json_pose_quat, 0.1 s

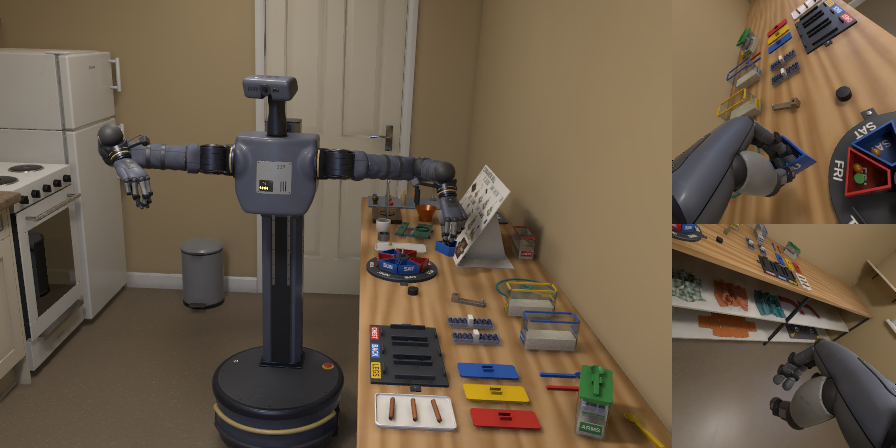R 479 -341 233, 2 6 -100, 62 78 6, 15, tips 15 32 124, 23 62 126, 7 62 125, -10 40 66, -22 39 59. L 350 582 118, 0 -1 -100, -97 -26 0, 0, tips 15 -41 124, 23 -54 125, 7 -55 125, -10 -43 56, -22 -42 51. Base. Camera 2255 336 744, -95 -5 -29, -6 100 3
{"right": {"position": [0.479, -0.341, 0.233], "rotation": [0.000, -0.329, -0.944, -0.031], "gripper": 0.015, "thumb": [0.015, 0.032, 0.124], "index": [0.023, 0.062, 0.126], "middle": [0.007, 0.062, 0.125], "ring": [-0.010, 0.040, 0.066], "little": [-0.022, 0.039, 0.059]}, "left": {"position": [0.350, 0.582, 0.118], "rotation": [0.002, 0.792, -0.610, 0.004], "gripper": 0.000, "thumb": [0.015, -0.041, 0.124], "index": [0.023, -0.054, 0.125], "middle": [0.007, -0.055, 0.125], "ring": [-0.010, -0.043, 0.056], "little": [-0.022, -0.042, 0.051]}, "base": [0.000, 0.000, 0.000]}

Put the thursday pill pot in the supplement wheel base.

{"right": {"position": [0.480, -0.341, 0.233], "gripper": 0.016, "little": [-0.021, 0.039, 0.059]}, "left": {"position": [0.326, 0.562, 0.117], "rotation": [0.008, 0.684, -0.729, 0.001], "thumb": [0.017, -0.055, 0.119], "index": [0.022, -0.048, 0.123], "middle": [0.006, -0.048, 0.122], "ring": [-0.010, -0.044, 0.056]}}
